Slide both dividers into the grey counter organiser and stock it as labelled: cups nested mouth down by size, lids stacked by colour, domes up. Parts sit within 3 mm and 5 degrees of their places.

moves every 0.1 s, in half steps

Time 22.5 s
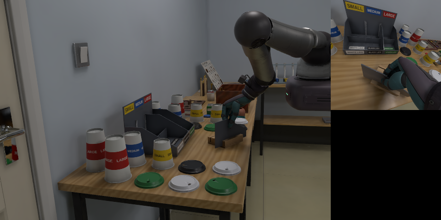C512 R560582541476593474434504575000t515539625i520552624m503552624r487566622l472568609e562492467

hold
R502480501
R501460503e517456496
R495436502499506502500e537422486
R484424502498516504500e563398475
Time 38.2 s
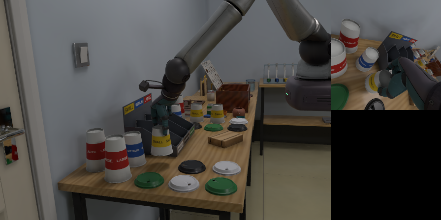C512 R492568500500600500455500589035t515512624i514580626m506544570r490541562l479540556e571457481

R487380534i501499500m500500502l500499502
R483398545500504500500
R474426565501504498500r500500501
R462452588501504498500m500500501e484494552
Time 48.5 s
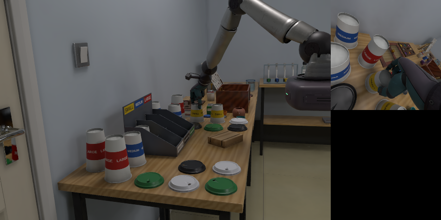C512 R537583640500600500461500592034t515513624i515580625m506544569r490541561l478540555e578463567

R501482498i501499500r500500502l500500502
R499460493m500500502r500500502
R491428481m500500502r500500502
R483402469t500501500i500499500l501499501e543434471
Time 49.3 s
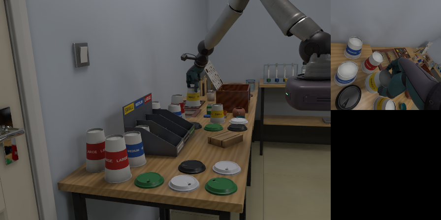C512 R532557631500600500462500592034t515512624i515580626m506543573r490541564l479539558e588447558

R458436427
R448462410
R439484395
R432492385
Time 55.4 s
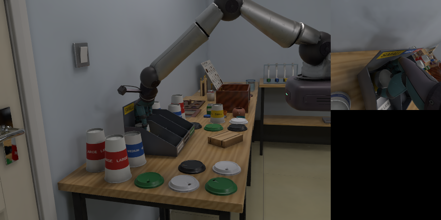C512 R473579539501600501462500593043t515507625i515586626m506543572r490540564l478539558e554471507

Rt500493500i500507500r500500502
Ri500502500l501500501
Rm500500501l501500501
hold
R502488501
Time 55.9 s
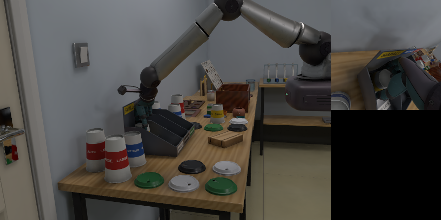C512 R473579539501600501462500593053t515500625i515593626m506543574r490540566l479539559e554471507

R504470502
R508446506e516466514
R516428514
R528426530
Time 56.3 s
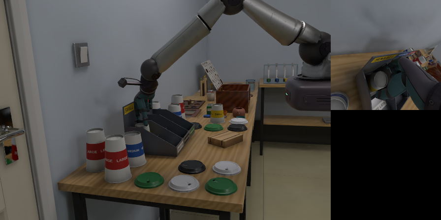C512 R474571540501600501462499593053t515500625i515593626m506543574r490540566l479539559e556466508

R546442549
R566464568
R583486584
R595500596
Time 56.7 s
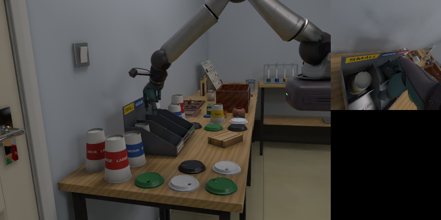C512 R484565551501600501462499593053t515500625i515593626m506543574r490540566l479539559e562457512

R600506600
R601508603
R603508604e527470538
R603510604e524474539
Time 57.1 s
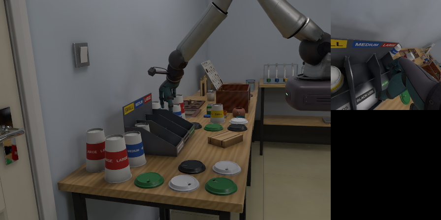C512 R500567567501600501462499593053t515500625i515593626m506543574r490540566l479539559e567451516

R603510604499500502500e521480537
R603510604e516486533
R602510601e512490532
R602508601e508496532
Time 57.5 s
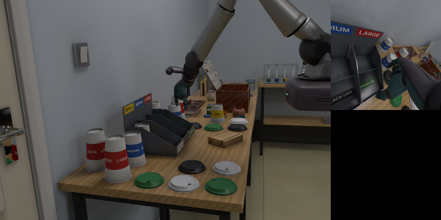C512 R517569584500600501462500593053t515500625i515593626m506543574r490540566l479539559e570448522

R604508602e503500534
R604508602e499506537
R604510602
R601510603498500499500e493516545
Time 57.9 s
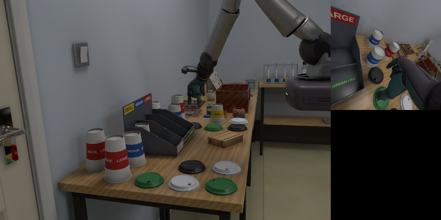C512 R533570601500600500462500593053t515500625i515593626m506543574r490540566l479539559e571448527

R601510603e494518554
R601510603e500518565
R604508602e503520569
R599508598e506522572
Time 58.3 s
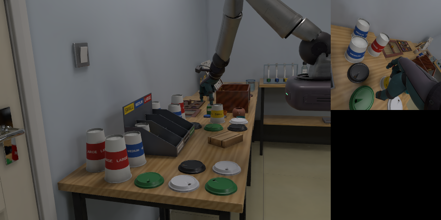C512 R550572617501600500462501593053t515500625i515593626m506543574r490540566l479539559e570451537

R593510593e507524573
R577512577
R559512559
R539510537
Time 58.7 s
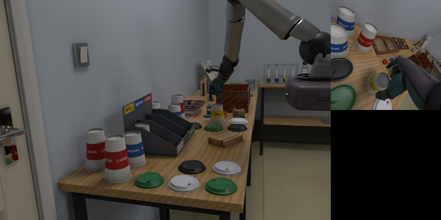C512 R562574629501600500462501593053t515500625i515593626m506543574r490540566l479539559e572455548

R522510520
R511508509
R505504504
hold
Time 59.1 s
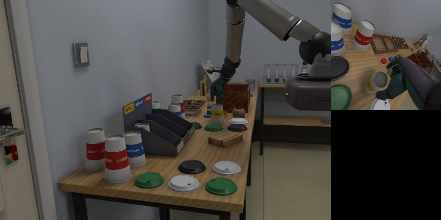C512 R564576631501600500462500593053t515500625i515593626m506543574r490540566l479539559e571457550

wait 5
R502500496
hold
hold
hold
R499514497501500503500t500505500i500495500
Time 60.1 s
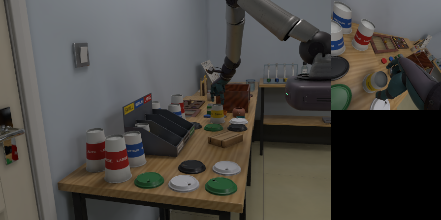C512 R564576631501600500462500593053t515500625i515593626m506543574r490540566l479539559e571457550

R500528496t500511500i500489500
R500538496t500511500i500489500
R499534497t500502500i500499500
R500526500t500505500i501496500m500500497r500500498l500500498
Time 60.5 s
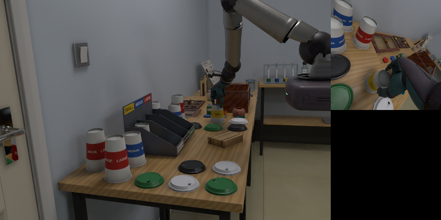C512 R563581631500600500462500593038t515510625i515583626m506543574r490540566l479539559e567462550

R503518499t500499500i500499500m501500500r500499500l500500501
Rt500504500i500494500m500500499r500500499l500500499
Rt500504499i500494499m500500497r500500497l500501498
R501500498t500505499l501500497
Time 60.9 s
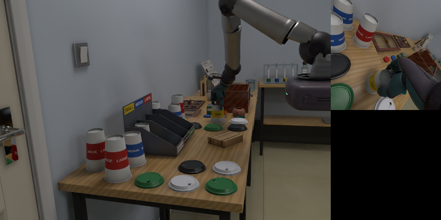C512 R564583631500600500462500593036t515511625i515580626m506543572r490540564l478539558e565465550

Rt500506500i500494500m500500497r500500497l501501497
Rm500500497r500501497
Rt500505500i500495500l500501498
R501490498t500503500i500497500r500501499l500500499
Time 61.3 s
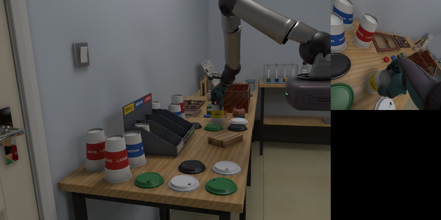C512 R563583631500600500462500593034t515512625i515579626m506544568r490541560l479540555e565465550

R501472498t500502500i500498500m500500501r500500501l500500501
R493454490m500500502r500500502l500499502
R480440476m500500503e535440474
R460440456t500501500i500499500r500500502e532436457
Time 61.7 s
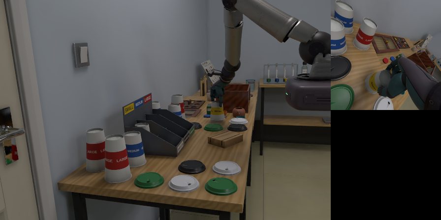C512 R562577630499600500462500593035t515512625i515580626m506543570r490541562l479540556e569458549

R439448434m500500502l500500501e525442443
R423456416r500500502e523446438
R415462406m500500501l501500501e525450439
R410464402m500500501e532452446
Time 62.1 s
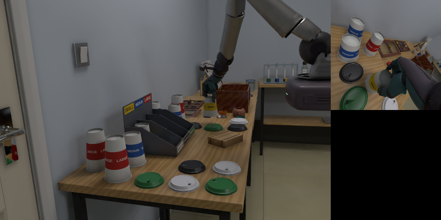C512 R551570618499600500462499593035t515512625i515580626m506543571r490541564l479540557e573449539

R410464402l500500501e537456460
R408464401498498499500l500500501e540460469
R408464401e536466477
R408464401e529472480
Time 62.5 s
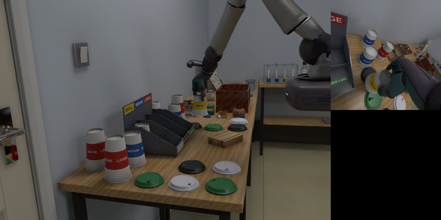C512 R535564602500600500462500592035t515512625i515580626m506543572r490541564l479539558e578443532

R410466402m500500501e519480478
R410466402e509488475
R410466402e502494475
R409466399t500501500e496498474
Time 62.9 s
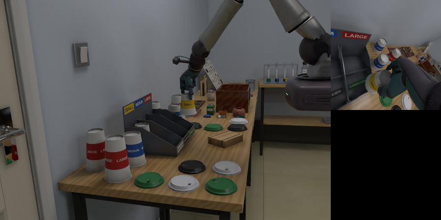C512 R520558586500600500462500592035t515512625i515580626m506543573r490541564l479539558e581440528

R410466402e492502474
R408468401e485508474
R408470401e479514473
R408476401e471520472
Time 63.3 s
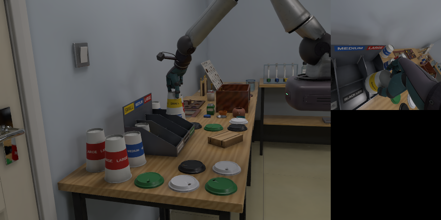C512 R505553570500600500462500592035t515512625i515580626m506543573r490541564l479539558e579441524

R408482401e463528471
R409488399e456534470
R407490398
R413496405
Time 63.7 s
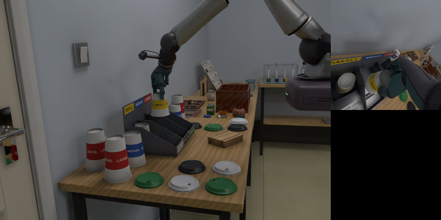C512 R489551554500600500462500592035t515512625i515580626m506543573r490541564l479539558e572445519

R420506413
R435512430
R453514449
R470510465
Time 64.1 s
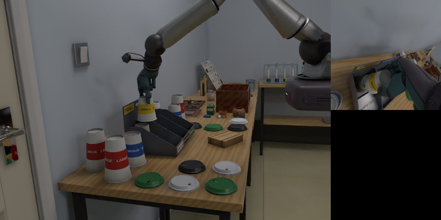C512 R477552541500600500462500592035t515512625i515580626m506543573r490541564l479539558e565453514

R481506479
R490502487
hold
hold
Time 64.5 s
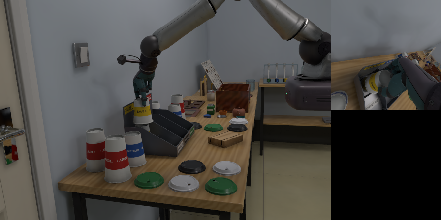C512 R474553538500600500462500592035t515512625i515580626m506543573r490541564l479539558e563455513

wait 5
R505498504
hold
hold
R503498503
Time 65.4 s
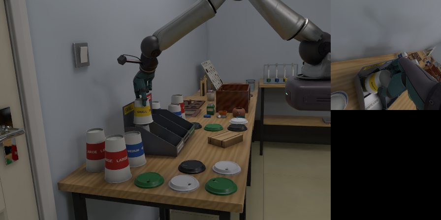C512 R474553539500600500461500592035t515512625i515580626m506543573r490541564l479539558e563455513

hold
hold
R497512503
R491526505503502499500
R491552505
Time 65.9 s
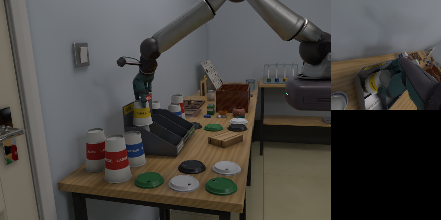C512 R473556539500600500462500592035t515512625i515580626m506543573r490541564l479539558e562456513

R495570502
R501584503
R504584502e470548498
R504574502
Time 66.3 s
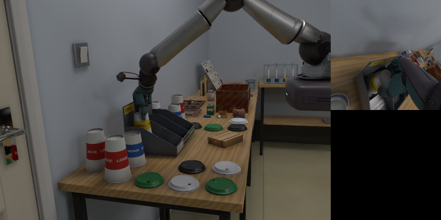C512 R473569539501600501462499593035t515512625i515580626m506543573r490541564l479539558e557464512

R502558501
R502540501
R502528501
R504518502
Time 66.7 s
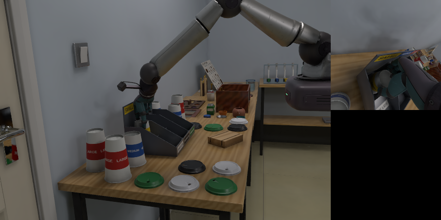C512 R473576539501600501462499593035t515511625i515580626m506543573r490541564l479539558e555468511

R504512502
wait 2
Rt500502500i501498500
Rt500503500i501497500m500500499l500500499
Rm500500498r500500499
Rt500504500
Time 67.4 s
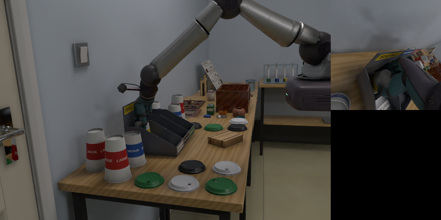C512 R473577539501600501462499593035t515512625i515580626m506543571r490541564l479539557e554469511

Rt500503500
Rt500502500
Ri500498500
hold
Rt500501500i500499500
Rt500501500i500499500
Rt500498500i500502500
Rt500495500i500504500
Rt500489500i500512500m500500501r500500501l500500501
R502498501i500512500m500500502r500500502
Ri500507500l500500501
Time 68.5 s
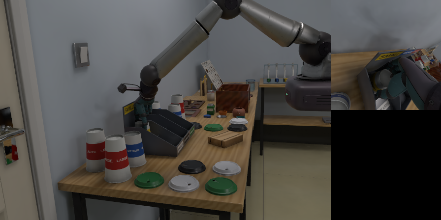C512 R473578539501600501462499593050t515502625i515592626m506543572r490541564l478539558e554470511

Rm500500502l501500501
Rr500499501
hold
R502488501l500500501
R502472501
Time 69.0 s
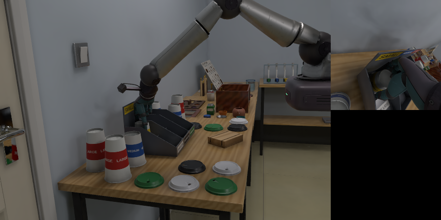C512 R473577539501600501462499593053t515500625i515593626m506543574r490540566l479539559e554469511

R505452498
R510434491
R519430476
R529438458
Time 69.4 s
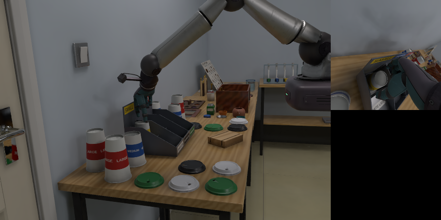C512 R474567537500600501462499593053t515500625i515593626m506543574r490540566l479539560e558463511

R532460437
R532486418497500501500
R515508400
R495522391e489528456
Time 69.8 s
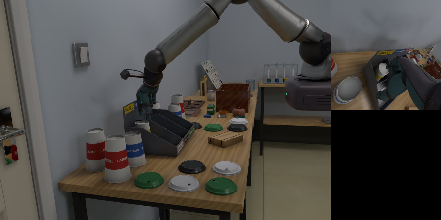C512 R478565523500600500462500593053t515500625i515593626m506543574r490540566l479539560e562459505

R471526396
R456526411
R453522433
R459516454
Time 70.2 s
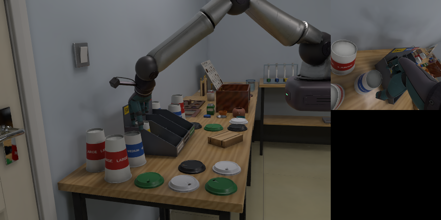C512 R471569509500600500462500593053t515500625i515593626m506543574r490540566l479539560e557467499

R470510474
R482506486
R491502492
R497502497500498500500
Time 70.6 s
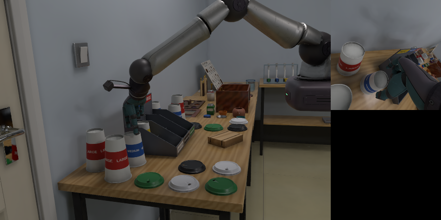C512 R467571506500600500462500593053t515500625i515593626m506543574r490540566l479539560e555473497

hold
hold
hold
hold
R504512502t500510500i500491500
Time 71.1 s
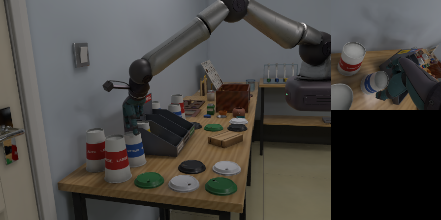C512 R467571506500600500461500592053t515500625i515593626m506543574r490540566l479539560e555473497

R504528502
R504536502t500505500i500496500
R504534502t500503500i500499500m500500499r500500499l500500499
R502524501499500502500i500499500m500500501r499500500l500499500
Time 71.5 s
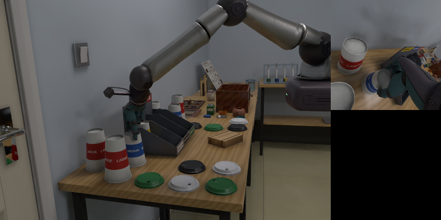C512 R467576506500600500461500592041t515509625i515586626m506543574r490540566l479539559e554476496

R504516502i500499499
Ri500499499m500500501
Rt500499500i500501500
R502500501t500504499i500497500m500500498r500501499l500501498
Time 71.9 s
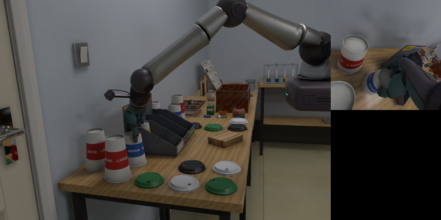C512 R467578506500600500462500592040t515509625i515586626m506543575r490540566l478539560e553477496

Rt500506499i500495500m500500497r501500497l501500497
Rm500500497l501500497
Rt501506500i501494500m500500497r500500497l501501497
R504488502i501493500m500500497r500500497l500501498
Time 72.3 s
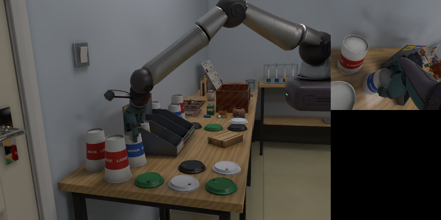C512 R467578506500600500462500592038t515511624i515584625m506543571r490540562l479540556e553477496

R504470502t500505500i500494500m500500497l500501498
R502440501t500504500i500496500m500500497r500501498
R502408501t499503500i500497500m500500499
R501384503t500502500m500500501r499501501l500500501
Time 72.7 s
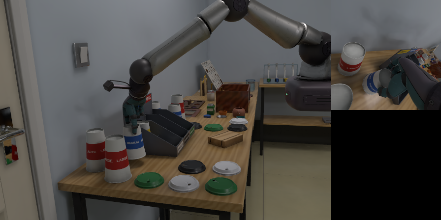C512 R467568506499600500462500592037t515511624i515584625m506543568r490541560l479540554e555472497

R505374504i500498500m500500502e529438519
R513382515t500502500i500499500m500500502r500500502l500499502e531438524
R528398530m500500502r500500502
R544422550t500501500m500500502l501500502
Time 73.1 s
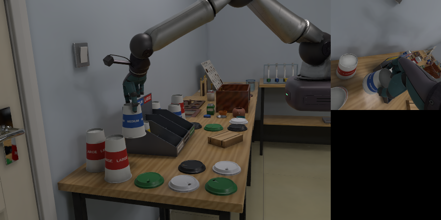C512 R469550509499600500461500592038t515511624i515584625m506543571r490541563l478539557e561461500

R556446571
R563468591m500500501r500500501
R566484609t500502500i500498500
R560492622501500498500t500503500
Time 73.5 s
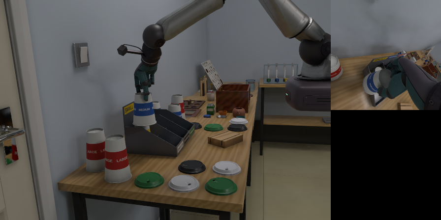C512 R479545523499600500461500592038t515511624i515584625m506543572r490541564l479540558e569450506

R550496631i500497500m500500499r500500499
R534498637l500500499
R520500640t500502500i500498500e506490561
R506502636
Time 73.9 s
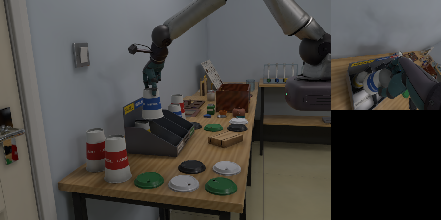C512 R484545545500600500461500592037t515511624i515584625m506543571r490541563l479540557e572446514

R497502627t500501500m500500501
R491506605r500500501l500500501
R489510576i500499500
R493514547
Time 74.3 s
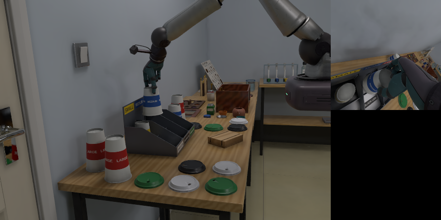C512 R483546561501600500461500592038t515511624i515584625m506543572r490541564l478540558e571447523

R497516523m500500501
R500510511
R503506503
hold
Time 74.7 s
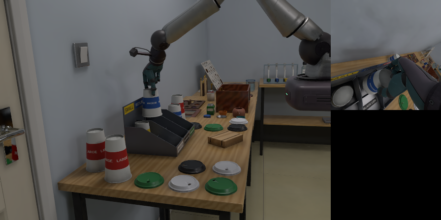C512 R482548563500600500461500592038t515511624i515584625m506543573r490541564l478540558e569449524

hold
Rm500500499
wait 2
R497514501500502500500
R491532500
R491562500
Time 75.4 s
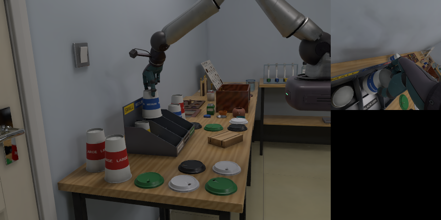C512 R481550563500600500462500593038t515511624i515584625m506543572r490541564l478540558e568450524

R496584500
R500598500
R502600501
R504588502e464550497
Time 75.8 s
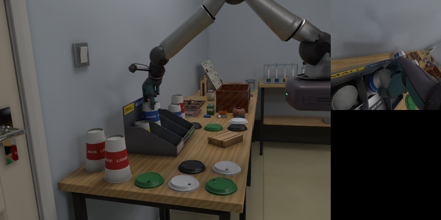C512 R480565563501600500462500593038t515511624i515584625m506543572r490541564l478540558e561458522

R504572502e470544498
R504552502e478532499
R504536502e486524498
R502522501e489516500
